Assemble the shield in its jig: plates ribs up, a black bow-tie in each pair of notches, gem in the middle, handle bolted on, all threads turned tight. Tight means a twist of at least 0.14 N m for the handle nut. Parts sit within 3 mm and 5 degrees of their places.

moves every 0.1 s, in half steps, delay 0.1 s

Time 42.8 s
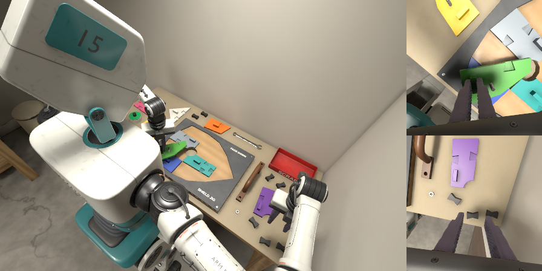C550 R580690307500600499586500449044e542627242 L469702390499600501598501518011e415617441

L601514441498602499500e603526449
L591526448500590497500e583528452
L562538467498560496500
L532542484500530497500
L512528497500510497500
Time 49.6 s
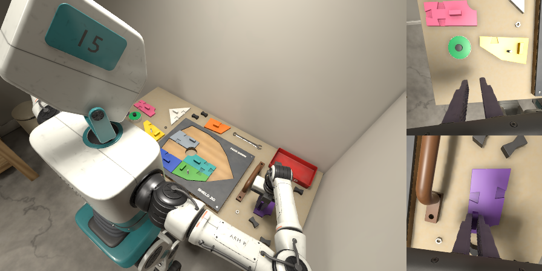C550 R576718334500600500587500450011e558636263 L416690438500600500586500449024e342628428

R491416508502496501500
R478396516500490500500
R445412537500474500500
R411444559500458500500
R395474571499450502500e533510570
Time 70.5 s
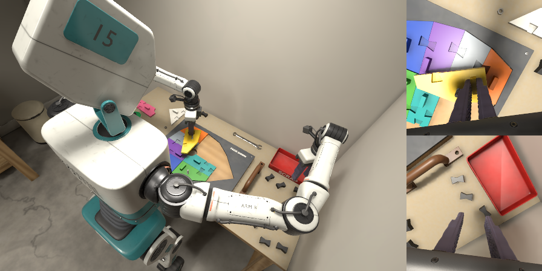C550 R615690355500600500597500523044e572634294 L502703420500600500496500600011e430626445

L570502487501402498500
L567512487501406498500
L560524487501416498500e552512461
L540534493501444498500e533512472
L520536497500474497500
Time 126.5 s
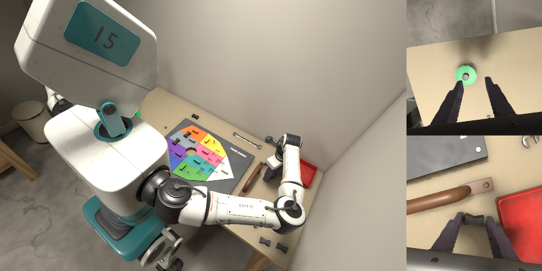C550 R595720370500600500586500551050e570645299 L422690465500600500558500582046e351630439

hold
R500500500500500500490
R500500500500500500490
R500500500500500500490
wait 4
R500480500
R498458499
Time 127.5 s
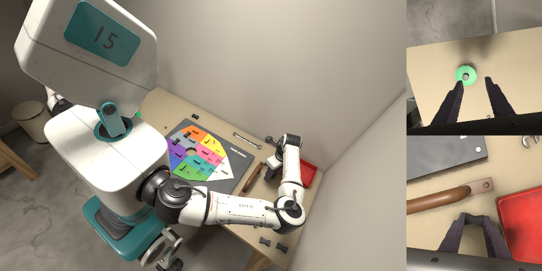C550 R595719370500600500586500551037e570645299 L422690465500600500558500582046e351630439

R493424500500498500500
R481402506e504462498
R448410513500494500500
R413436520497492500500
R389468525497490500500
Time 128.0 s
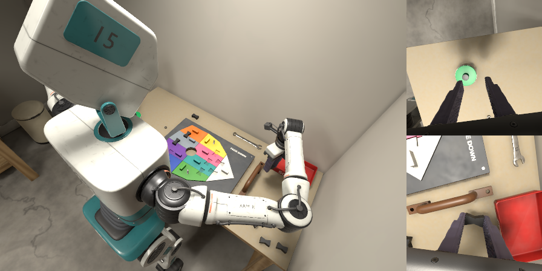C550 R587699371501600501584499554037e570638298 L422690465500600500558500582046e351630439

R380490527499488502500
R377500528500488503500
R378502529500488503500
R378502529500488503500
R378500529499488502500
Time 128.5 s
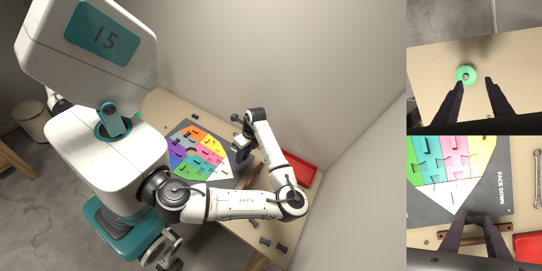C550 R555696379501600500578499562037e571639304 L422690465500600500558500582046e351630439

R378500529499488502500e492498571
R378500529500488503500
R378500526502488501500
R378500526500488500500
R378500529499488502500
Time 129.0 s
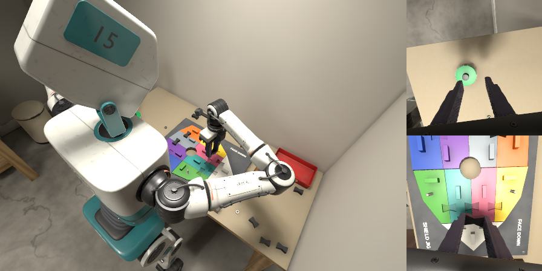C550 R521696386501600500571499571037e567639325 L422690465500600500558500582046e351630439

R378500529500488503500
R380500527502488501500
R381502529502488501500
R387512528500490503500
R398524523500490503500
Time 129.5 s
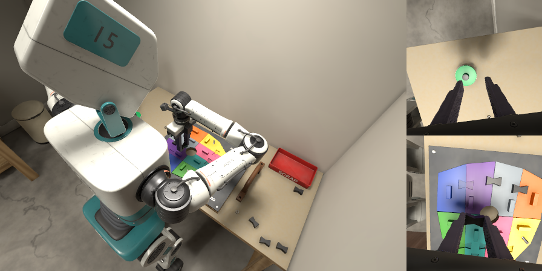C550 R489696394500600500562500578037e553640351 L422690465500600500558500582046e351630439

R425546517502492501500
R454564511
R479562504
R493546502
R499524502
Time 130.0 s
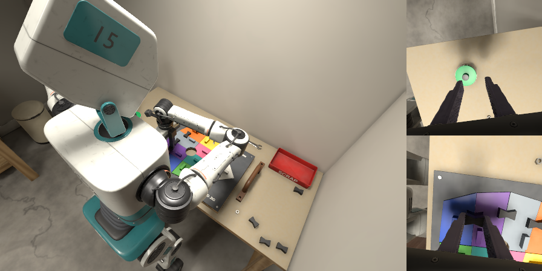C550 R474710397500600500559500581037e541646362 L422690465500600500558500582046e351630439

hold
R501500498500498500500
hold
hold
R500504500
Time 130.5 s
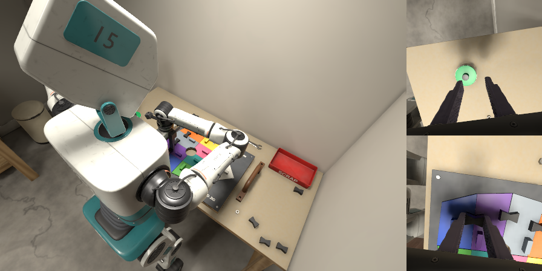C550 R474712397500600500558500581037e541648362 L422690465500600500558500582046e351630439

R500510500
R500508500500498500500
hold
hold
R500506500
R500512500
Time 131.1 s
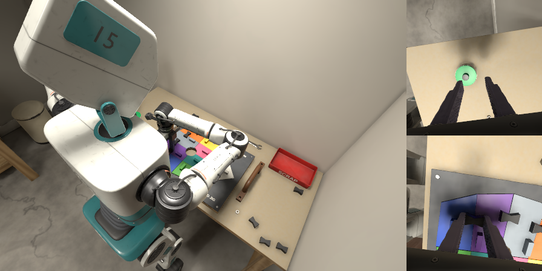C550 R474713397500600500557500582037e541648362 L422690465500600500558500582046e351630439

R500520500
R500526500
R501524498
R501522498
R501512498
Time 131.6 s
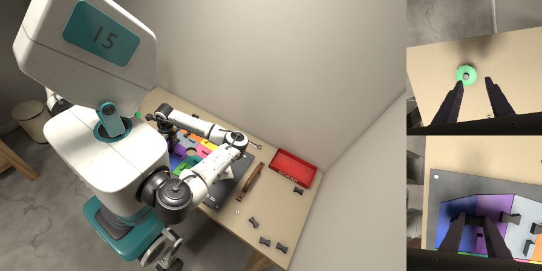C550 R474714397500600501557500582037e541649362 L422690465500600500558499582046e351630439

R501502498
R501500498
hold
R500500500
hold
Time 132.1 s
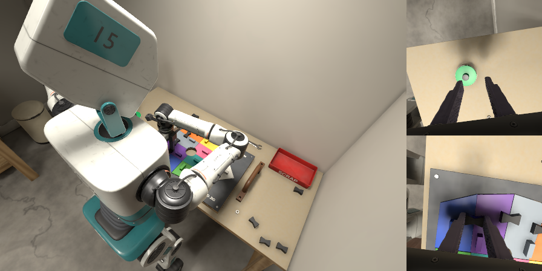C550 R474714397500600501557500582037e541649362 L422690465500600500558500582046e351630439

R500500500498500499510
R500500500500500500509
hold
hold
R500496500
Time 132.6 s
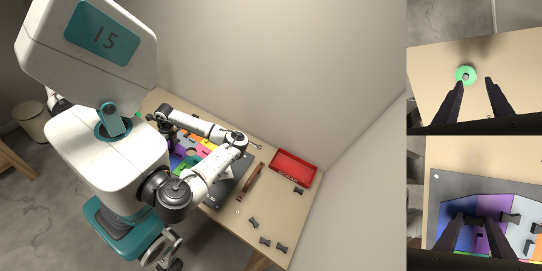C550 R474714397500600500557500582046e541649362 L422690465500600500558500582046e351630439

R500480500
R505460496
R530448473
R561448448498500499486
R584466428
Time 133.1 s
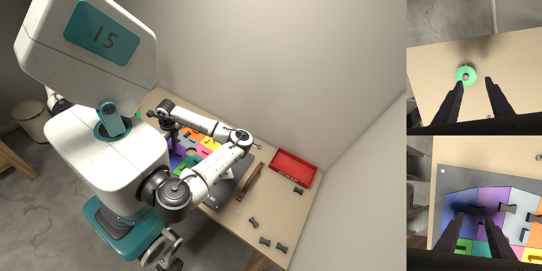C550 R478705393500600501557500582037e544645360 L422690465500600500558500582046e351630439

R595488416
R599498411
R599500411
R599502411
R599502411
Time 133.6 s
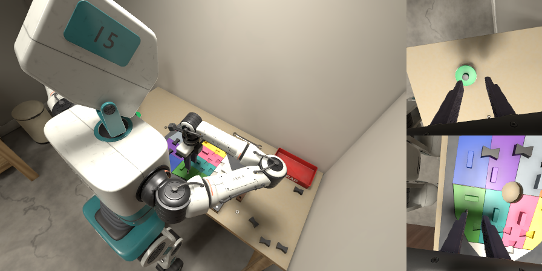C550 R504702371500600501557499582032e564643332 L422690465501600500558500582046e351630439

R599502411
R599502411
R599502411
R600500413
R601500411495500496500
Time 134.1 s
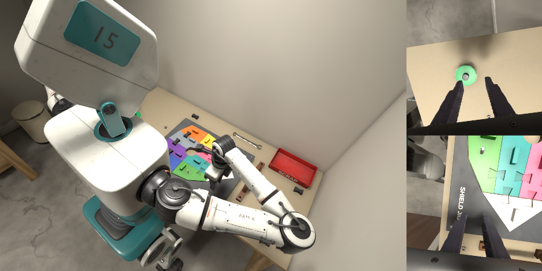C550 R531702347499600501557500582032e569639286 L422690465501600500558500582046e351630439

R601500411495498494500
R600500413493496492500
R600500413494496491500
R601502411494498491500
R603500409494496491500e445486444
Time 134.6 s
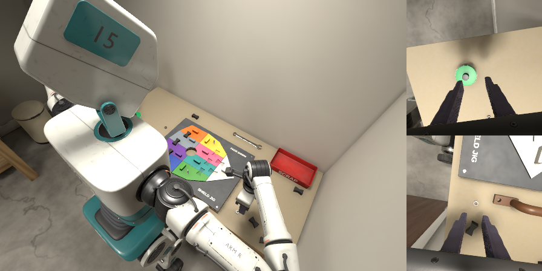C550 R558702323505600497556500583032e553631253 L422690465500600500558500582046e351630439

R601500411494496491500
R600502413493496490500
R595508416493496490500
R587516427494496491500
R560526450
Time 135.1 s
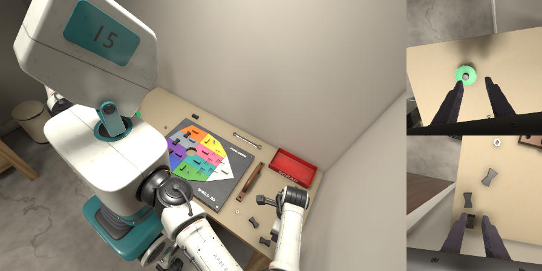C550 R585703300513599492553500585032e540627241 L422690465500600500558500582046e351629439

R532532474
R512522491
hold
R499502502498500499500
Re500510497
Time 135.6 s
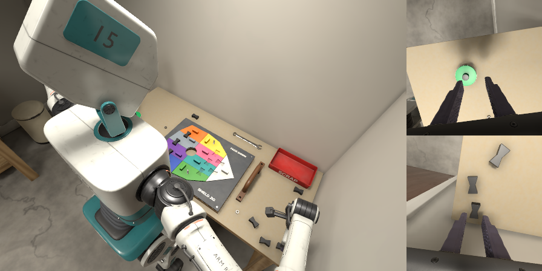C550 R591709294514599491552500585032e539627240 L422690465500600500558500582046e351629439

hold
hold
hold
R500522500
R501542498
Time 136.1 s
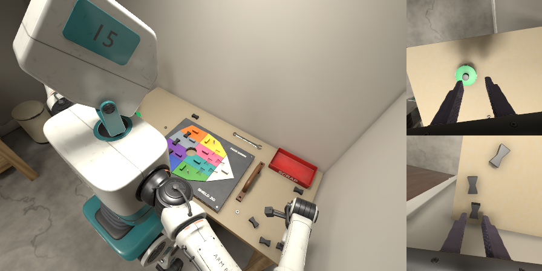C550 R591709295515599491552500585032e539628240 L422690465500600500558500582046e351629439

R503548500
R502542501
R500524500
R500508500
hold
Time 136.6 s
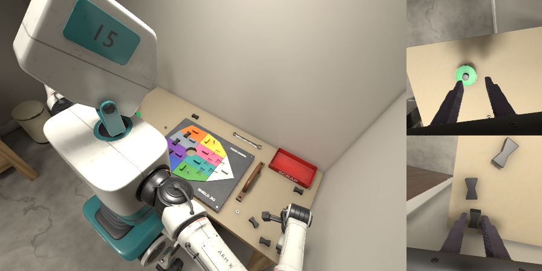C550 R592719294514599491552500585032e542628242 L422690465500600500558500582046e351629439

R500500500500500500468
hold
hold
hold
hold
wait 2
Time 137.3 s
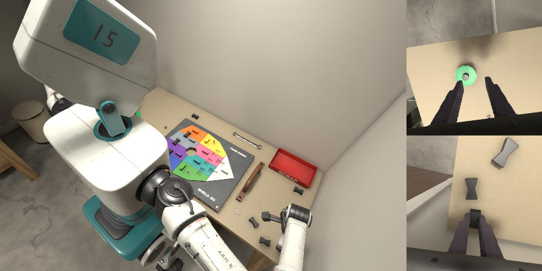C550 R592719294514599491552500585018e542628242 L422690465500600500558500582046e351629439

hold
R500480500
R498458503501498498500
R484436521501490498500
R469424542500480500500
R449444569499468502500
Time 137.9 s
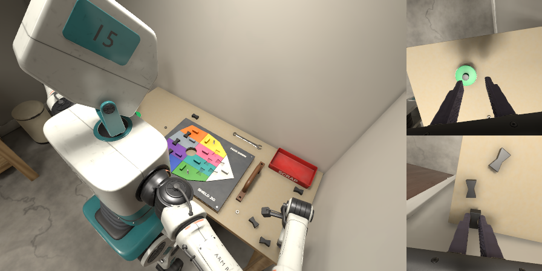C550 R589709297516598492548499588018e540627240 L422690465500600500558500582046e351629439

R433474590499458502500e529514522
R426494602499454502500
R425498604500452500500
R423500603502452501500
R423502600502452501500
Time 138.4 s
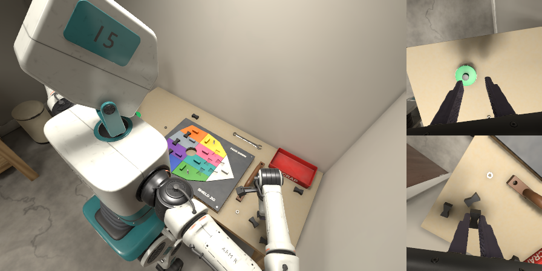C550 R571703322518598498509501600018e548630248 L422690465500600500558500582046e351630439

R425502601500454503500
R425502601500454503500
R423500603502452501500e555526613
R422500601500452500500e549522622
R423498600500452500500e538520626
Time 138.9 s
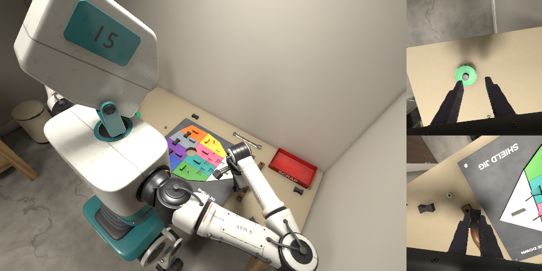C550 R550703350517598506465501594018e565637273 L422690465500600500558500582046e351630439

R423500603502452501500e523516632
R423500603502454501500
R423502600502454501500
R429516589502456501500
R441528576502464501500
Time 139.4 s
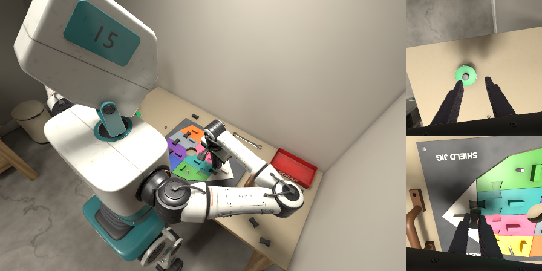C550 R529703377513599512428501570018e570642309 L422690465500600500558500582046e351630439

R461538548502478501500
R482538524502490501500
R495524506502496501500
hold
hold
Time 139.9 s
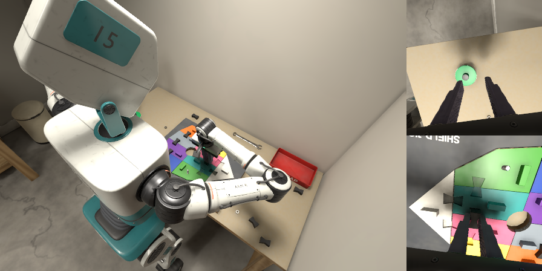C550 R522711386510599514419500558018e567647322 L422690465500600500558500582046e351630439

R500500500
hold
R502500501
R503502500
R503506500
R500508500
R500506500
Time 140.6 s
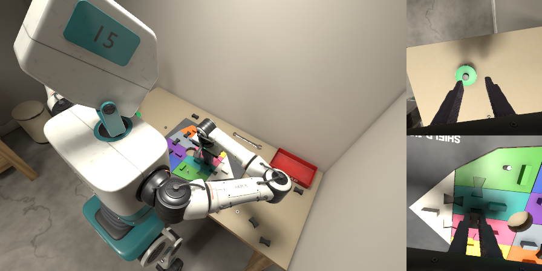C550 R522712386510599514419500558018e567647322 L422690465500600500558500582046e351630439

hold
R500502500
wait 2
R500506500
R500512500
R500520500
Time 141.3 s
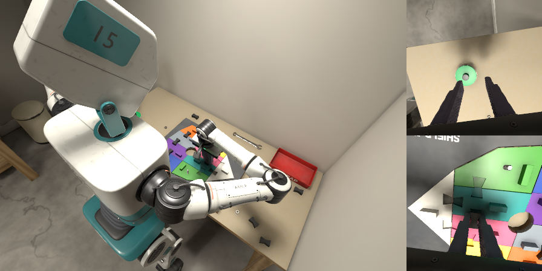C550 R522713386510599514419500558018e567647322 L422690465500600500558500582046e351630439

R502526501500500500500
R502524501
R502522501
R501512498
R501502498
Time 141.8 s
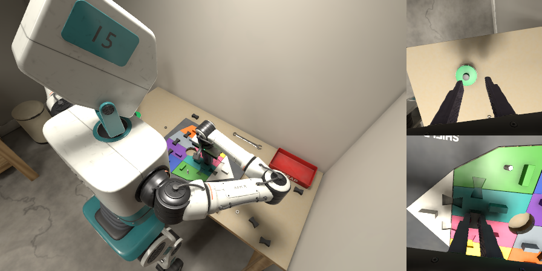C550 R522714386511598515419500558018e567648322 L421690465501600500558499582046e351629439

R501500498
hold
hold
hold
R498500499500500500510
hold
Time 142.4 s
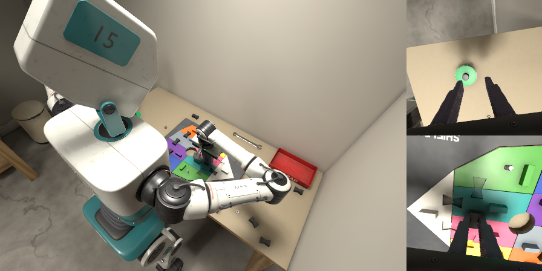C550 R522714386510598514419500558018e567648322 L422690465500600500558500582046e351630439

R500500500
hold
R500496500
R500478500
R504458495
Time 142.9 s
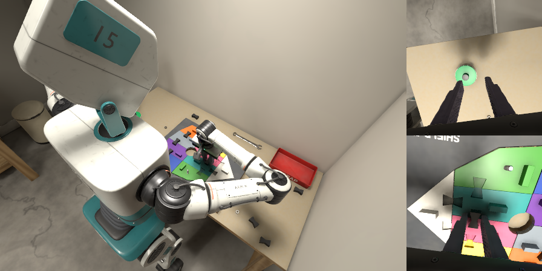C550 R522713386510598514419500558028e567648322 L422690465500600500558500582046e351630439

R521444468499504502500
R543440435495510504522
R561460408495514504500
R572486394494516505500
R574500388492516507500
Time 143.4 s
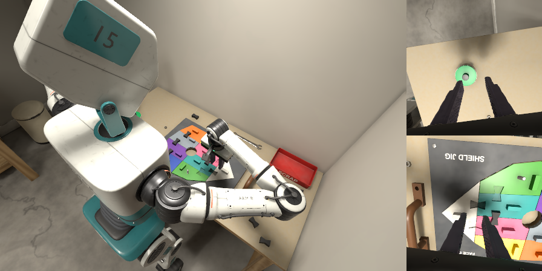C550 R532700371509599511423500564044e570641307 L422690465500600500558500582046e351630439

R575502386491516506500
R574502388492516504500
R574500388494518505500
R574500388494518505500
R574502391494516505500
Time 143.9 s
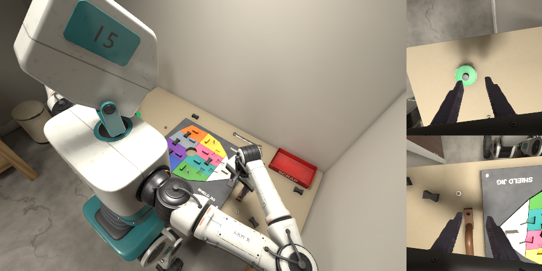C550 R553701340504600504435499576050e562635266 L422690465501600500558500582046e351630439

R568514399494514505500
R560528410494514505500e450486443
R539538442496510502500e472494471
R518540473e488498489
R507526490
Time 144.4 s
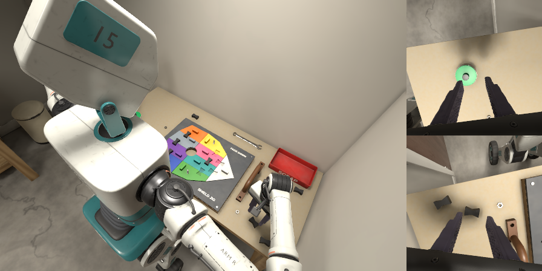C550 R567707318500600501443499582050e547630247 L422690465500600500558500582046e351630439

hold
R500500500
hold
hold
hold
R500522500500502500500
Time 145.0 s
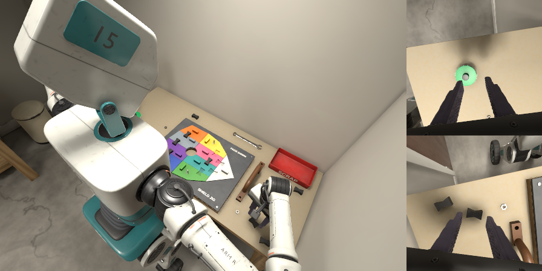C550 R568709318500600500443500582050e547630246 L422690465500600500558500582046e351630439

R502544501
R500550503500502500500
R500542503
R500524500
R500508500
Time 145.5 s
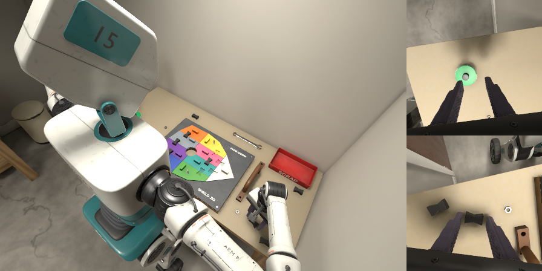C550 R568719318500600500445500583050e549630248 L422690465500600500558500582046e351630439

hold
R500500500500500500460
R500500500500500500460
R500500500500500500460
hold
R500500500500500500490
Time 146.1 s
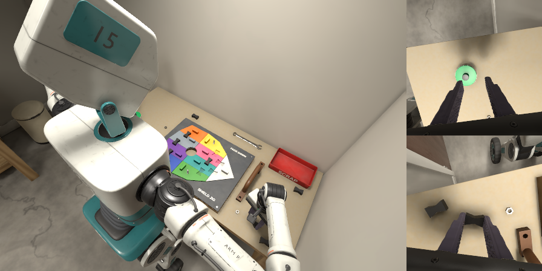C550 R568720318500600500445500583037e549630248 L422690465500600500558500582046e351630439

R500500500500500500490
R500500500500500500490
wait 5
R500478500
R500454500500502500500
R496422509500504500500
R490400523500510500500
R475412556499524502500
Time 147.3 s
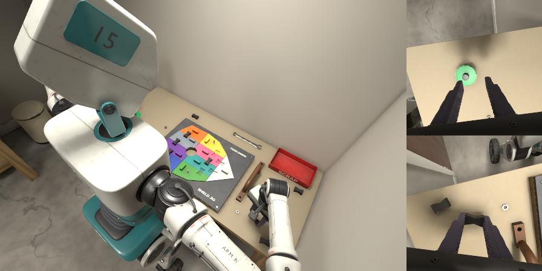C550 R568710319501600500446500584037e547629247 L422690465500600500558500582046e351630439

R460440590499538502500
R452472611499546502500
R447492618502548501500e573522617
R446500619502550501500e561516625
R447500618502552501500
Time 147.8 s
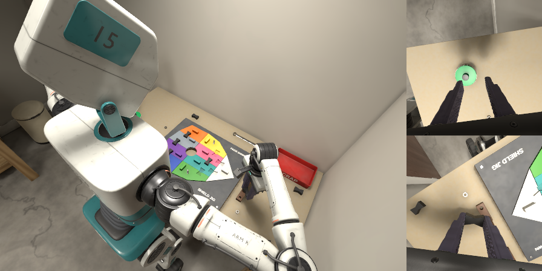C550 R557696342500600499477501597037e563635268 L422690465500600500558500582046e351630439

R447502618502552501500
R447500621501550498500
R447500621501550498500
R446502619503550500500
R448510613503550500500e483502620
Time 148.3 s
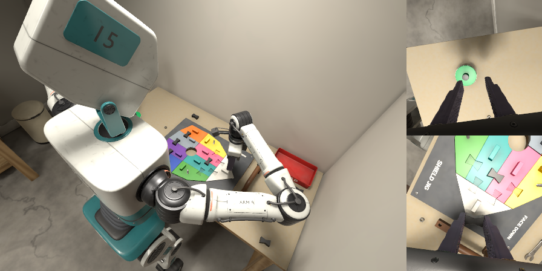C550 R543696374500600499525501597037e570639306 L422690465500600500558500582046e351629439

R453522602503546500500
R467544578503534500500
R480566550503520500500
R490566523502510501500
R497550508
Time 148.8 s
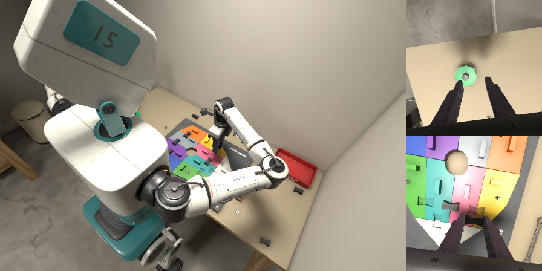C550 R532705398500600499556501583037e565643331 L422690465500600500558500582046e351629439

R500528500
hold
hold
hold
R500504500
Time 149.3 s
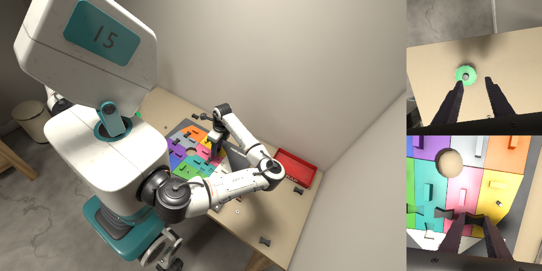C550 R532712399500600499558501582037e564646331 L422690465500600500558500582046e351629439

R502508501
R502508501
hold
hold
R501506498
R501512498
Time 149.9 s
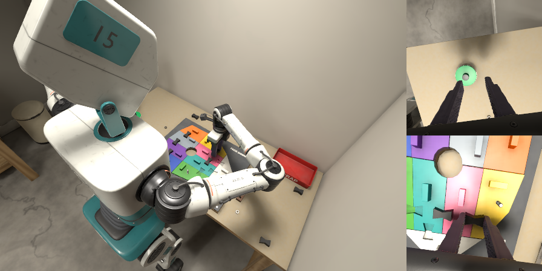C550 R532713399500600499558501582037e564646331 L422690465500600500558500582046e351629439

R500522500
R500528500500500500500
R500524500
R501522498
R500512500
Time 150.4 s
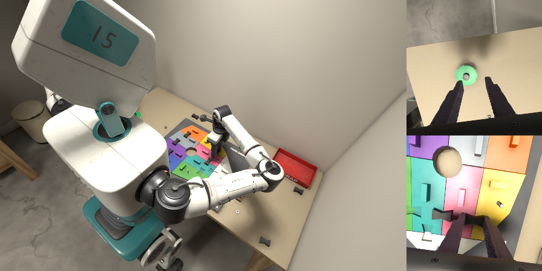C550 R532714399500600500558500582037e564647331 L421690465501600500558499582046e351629439

R498502499
R498500499
hold
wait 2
R500500500500500500510
R500500500500500500509
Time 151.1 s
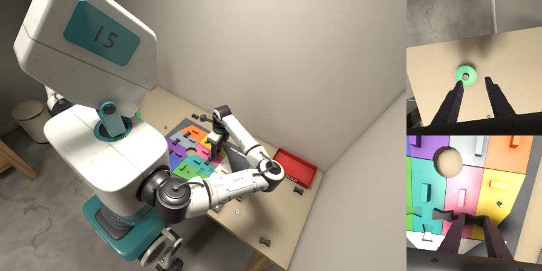C550 R532714399500600500558500582037e564647331 L422690465500600500558500582046e351630439

hold
hold
R500496500
R500480500
R504458498
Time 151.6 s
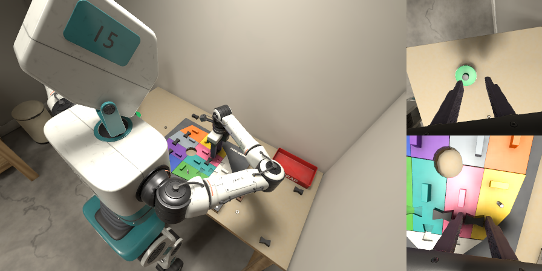C550 R532714399500600500558500582046e564647331 L422690465500600500558500582046e351629439

R527432488
R555420473500498500486
R586442459
R607476447500496500500
R617496443
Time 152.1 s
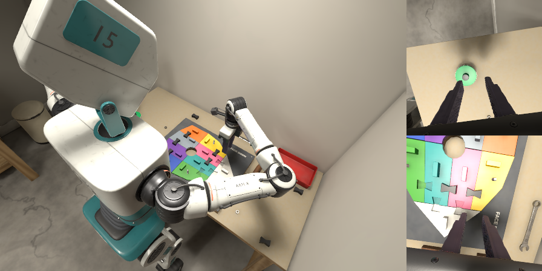C550 R546698392500600500557500582032e568640323 L422690465500600500558500582046e351629439

R619500441500496500500
R617500443
R617500443498496499500
R617502443
R617502443498496499500
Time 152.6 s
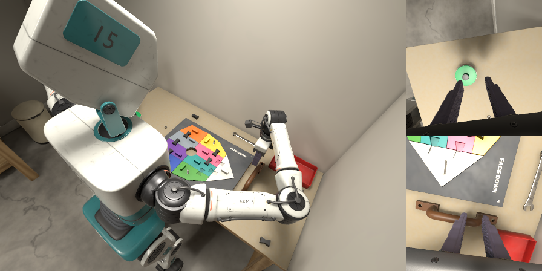C550 R578698376499600500554500584032e571638303 L422690465500600500558500582046e351630439

R619500441
R619500441501496498500
R619500444
R615504446500496497500
R599524454
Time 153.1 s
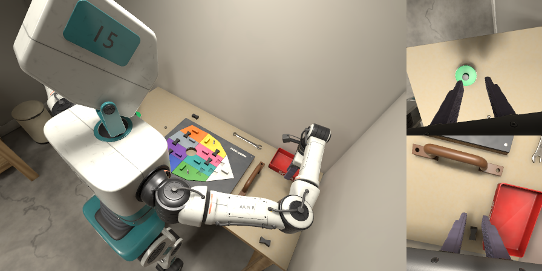C550 R610698360499600501551500586032e570637297 L422690465500600500558500582046e351630439

R579544464
R548552479500498497500
R522548491
R504530501
hold
